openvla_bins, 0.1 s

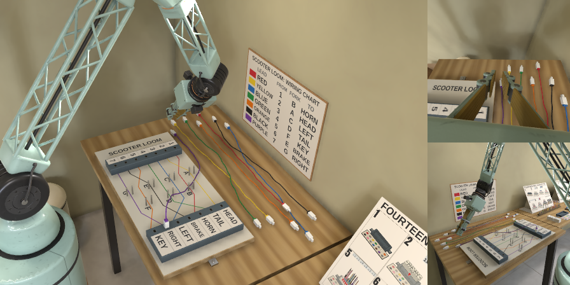R -151 -110 1692, -43 28 86, 87 -11 48, 20. Camera 1029, 4 -80 -59

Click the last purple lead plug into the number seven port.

128 131 131 132 127 122 29
